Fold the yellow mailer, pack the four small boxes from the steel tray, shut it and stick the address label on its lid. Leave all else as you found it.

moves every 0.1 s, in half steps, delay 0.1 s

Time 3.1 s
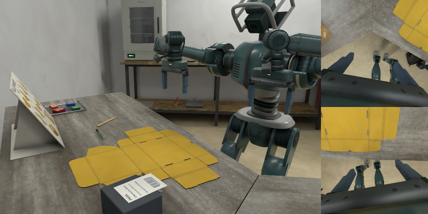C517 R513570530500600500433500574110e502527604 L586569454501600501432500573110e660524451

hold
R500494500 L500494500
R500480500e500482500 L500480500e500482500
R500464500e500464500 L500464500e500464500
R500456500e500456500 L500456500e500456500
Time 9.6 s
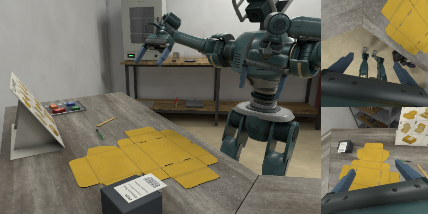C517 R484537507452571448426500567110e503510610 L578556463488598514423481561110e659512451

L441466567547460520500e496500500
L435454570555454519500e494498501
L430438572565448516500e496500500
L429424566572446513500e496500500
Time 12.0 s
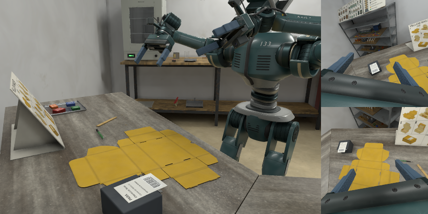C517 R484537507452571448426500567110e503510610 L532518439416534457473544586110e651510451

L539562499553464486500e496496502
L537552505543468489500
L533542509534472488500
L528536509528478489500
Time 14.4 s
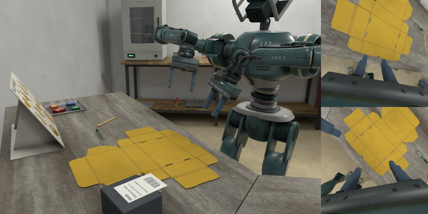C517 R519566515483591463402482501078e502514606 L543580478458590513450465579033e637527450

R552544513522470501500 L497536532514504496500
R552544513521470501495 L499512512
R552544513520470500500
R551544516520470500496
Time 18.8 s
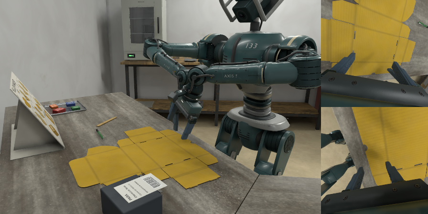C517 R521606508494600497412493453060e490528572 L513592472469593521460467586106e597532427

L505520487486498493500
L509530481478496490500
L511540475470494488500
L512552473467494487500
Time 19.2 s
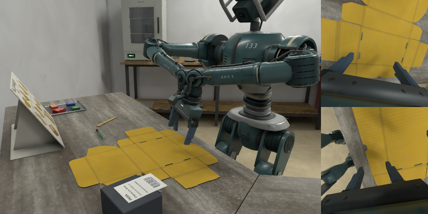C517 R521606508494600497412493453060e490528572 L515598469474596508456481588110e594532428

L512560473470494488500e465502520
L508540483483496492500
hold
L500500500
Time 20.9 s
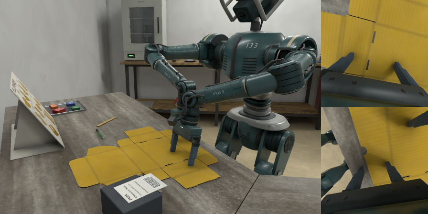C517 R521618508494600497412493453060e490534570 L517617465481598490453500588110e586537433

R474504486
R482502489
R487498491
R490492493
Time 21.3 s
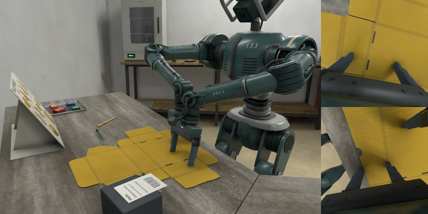C517 R518618506495600497412494453061e490535570 L517617465481598490453500588110e586537433

R490484493
R493478494
R499486498
R508500503
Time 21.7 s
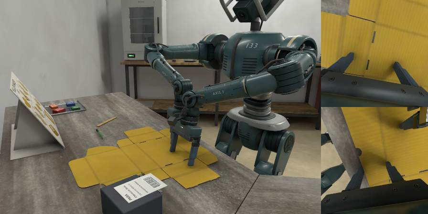C517 R518615506494600497412494453061e490533571 L517617464481598489452500588110e586537433

R509514505
R503518501
R494516496
R490510493
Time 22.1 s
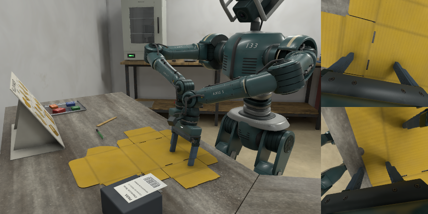C517 R519617507494600497412493453060e490534570 L517617464481598490452500588110e586537433

R490504493
R485504492
R485500492499500503500
R489496494496502506500
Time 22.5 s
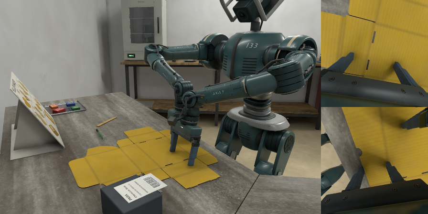C517 R518618506494600497412494453061e490535570 L517617464481598489452500588110e586537433

R490490493492502512500
R490486493489500518500e501478497
R490482493488500526500 L503524501
R490480493485500529500
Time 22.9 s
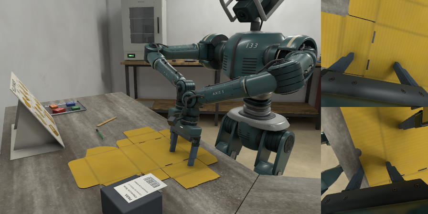C517 R517616506487599493413485453061e490533570 L517617464481598489452500588110e586537433

R490480493482500533500
R490480493482502533500
R490476492482502533500
R488474492482500533500
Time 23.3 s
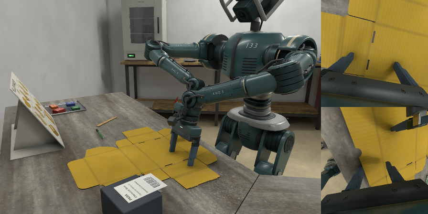C517 R517612506466592482419461456061e491530567 L516617464481598489451500587110e586537433

R489474494482500533500
R493474494483500530500e512492473
R496484495491500518500e509492481
R497494497e505494491
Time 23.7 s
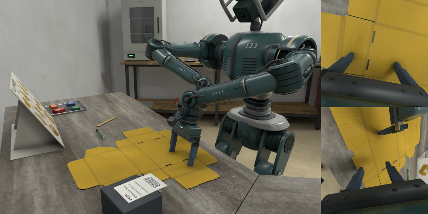C517 R515606505445578470431438463060e493528562 L516617464481598489451500587110e586538433

hold
hold
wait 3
R497504497
hold
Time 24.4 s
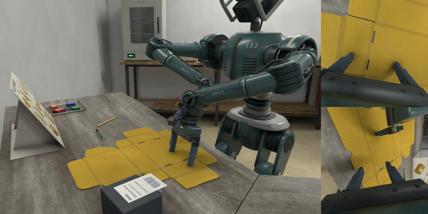C517 R515605504443577470433436464060e493527561 L516617464481598489451500587110e586537433

hold
hold
R499486498
R500476500501500497500
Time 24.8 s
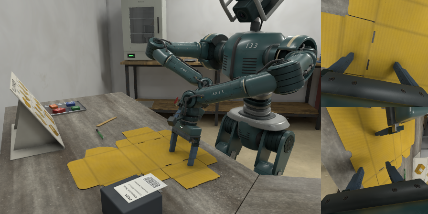C517 R515605504443577470432436464060e493527561 L516617464481598489451500587110e586537433

R501490502508500488500
R503508503513500476500
R504516505516498473500
R506516504515498471500
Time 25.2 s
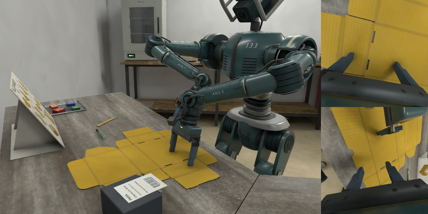C517 R516604505453585475426447460060e492525565 L516617464481598489451500587110e586537433

R508516503515498471500
R507516506515500471500
R507516506517500470500
R506516504517498470500
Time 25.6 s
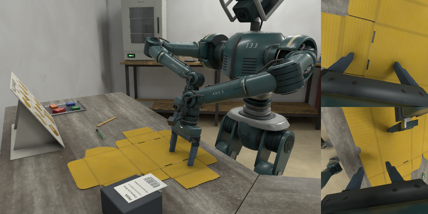C517 R517607507473595485417469454060e490526570 L516617464481598489451500587110e586537433

R506514504515498471500e496508511
R506512504514498474500
R503508503509500482500
hold
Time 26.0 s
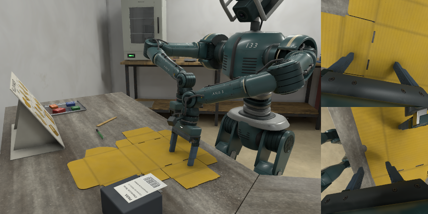C517 R519610508493600496413492451060e490529572 L516617464481598489451500587110e586537433

R499502498500500500500
hold
R499504498 L505522502
R497518499 L505506502
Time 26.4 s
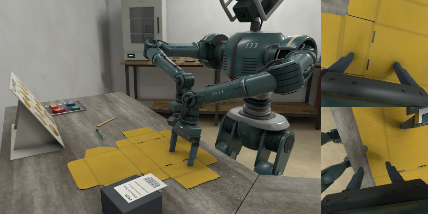C517 R519610508494600496413493451060e489529572 L516617464481598489451500587110e586537433

R497534497 L505492502
R497540499 L500488500502500499500
R500534500 L496492495500498500500
R500520500 L497514497500498500500
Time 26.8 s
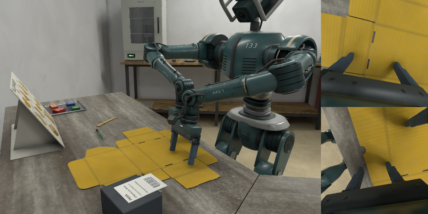C517 R519617508494600497413493451060e490533571 L517616464482598490451500587110e587537432

L497532499
L500528500
hold
hold
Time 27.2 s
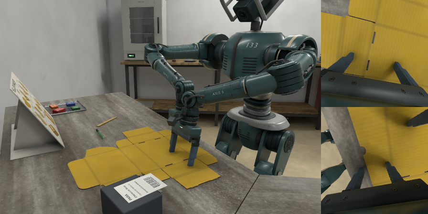C517 R519618507494600496413493451060e490534571 L516617464481598489451500587110e586538433

R488506492
R476506487
R474506486
R480504490
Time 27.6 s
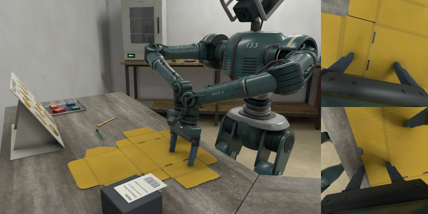C517 R517618506495600497413494450061e490534571 L516617464481598489451500587110e586538433

R485500492
R488494492
R488484492
R490478493
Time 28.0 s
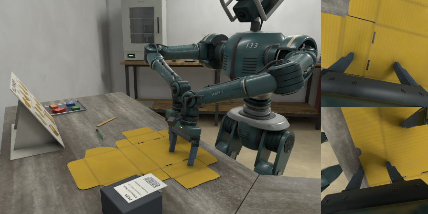C517 R516617506495600497413494450061e490534571 L516617464481598489450500587110e586538433

R501488497e499484503
R508502503
R509512505
R503518501
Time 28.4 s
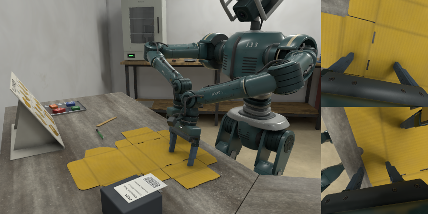C517 R517616506494600496413493451060e490532571 L516617464482598489450500587110e586538433

R496516495
R489512494
R486506493
R483506492
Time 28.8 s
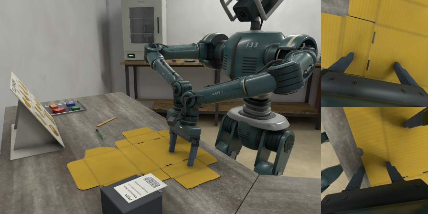C517 R517618506494600497413493451061e490534571 L516617464481598489450500587110e586538433

R486502493499500503500
R488498492496500506500
R488492492492500512500
R488486492490500520500
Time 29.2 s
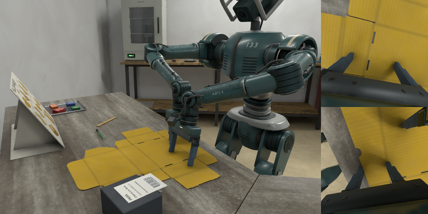C517 R516617506493600496414491451061e490534571 L516617464481598489450500587110e586538433

R489482494486502526500 L503524501
R489482494483502530500
R489480494481500531500
R490478493482500533500e506478484
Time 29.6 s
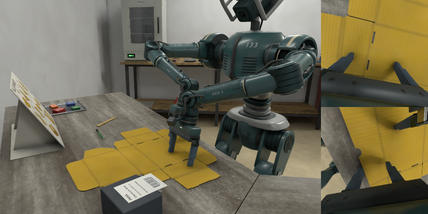C517 R515614506474596486417471452061e490531570 L516617464481598489449500586110e586538433

R490476493482502533500
R494478496482500533500
R493476494481500531500
R491476495484500527500
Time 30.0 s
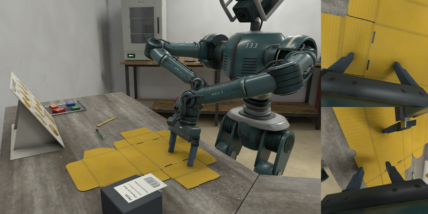C517 R514609505452584473427445458060e491528566 L516617464481598489449500586110e586538433

R494484496491500518500
hold
hold
hold
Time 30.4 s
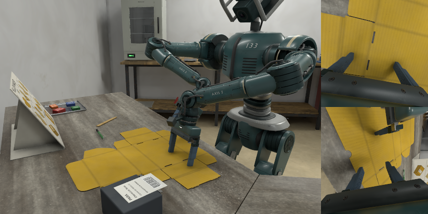C517 R513606504444576468434435462060e492527564 L516617464481598489449500586110e586538433

R499488498
R500476500501500497500
R501488502508500488500
R503508503514498478500
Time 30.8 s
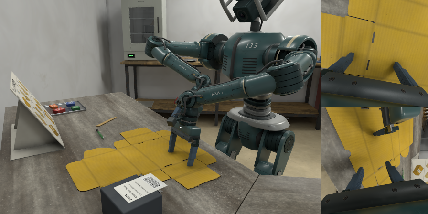C517 R513603505445578469432437462060e492526565 L516617464481598489449500586110e586538433

R506518504518498472500
R506518504517498470500e493496523
R506516504517500470500e495498518 Le498504501
R506514504515500471500e496502515
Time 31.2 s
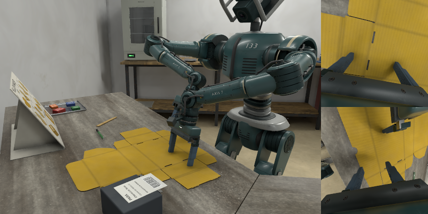C517 R515606506463591479422458454060e491525569 L516617464481598489449500586110e586538433

R507516506516498473500
R507516506518498472500
R508514503517498470500
R506512504516498473500
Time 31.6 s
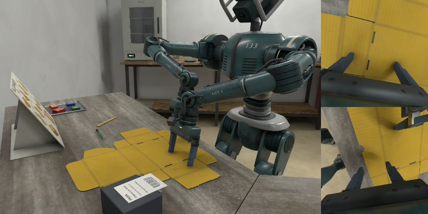C517 R517609507484598491416481449060e490526572 L516617464481598489449500586110e586537433

R503508503509500482500
hold
R499502498500500500500
hold
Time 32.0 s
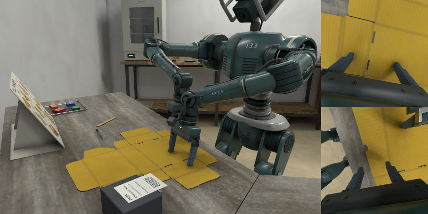C517 R518610508494600496415493448060e489528573 L516617464481598489449500586110e586537433

R497506499 L505522502
R497520499 L505506502
R497534497 L505492502
R499538498 L500488500502500499500
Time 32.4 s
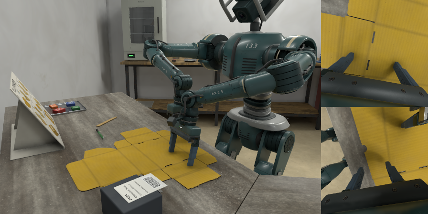C517 R517613507494600496415493448060e489529573 L516617464482598489450500587110e586537433

R500532500 L497490497500496500500
R498520501 L497514499
L498532501
L500528500
